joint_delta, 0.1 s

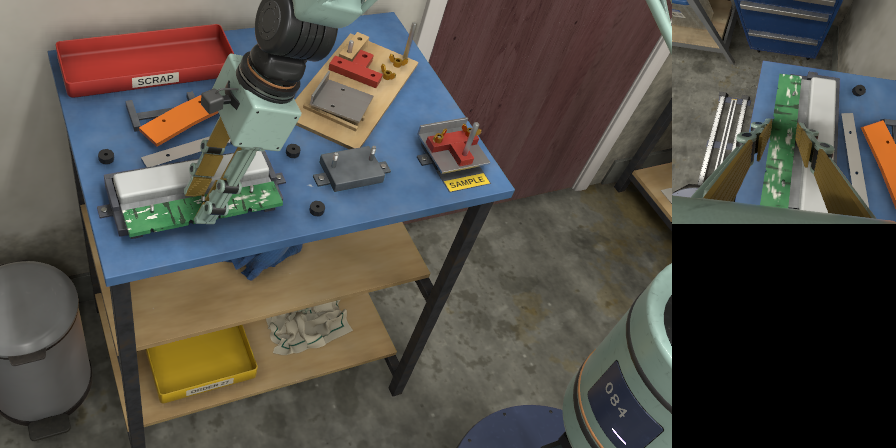R joints 44 41 110 48 20 -88, 672 -510 935, 36 0 -93, 0 -100 0, 48. Torso joints 154. Camera 911 261 1869, -35 -54 -76, -91 37 15

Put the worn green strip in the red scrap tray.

R500493498482506519494
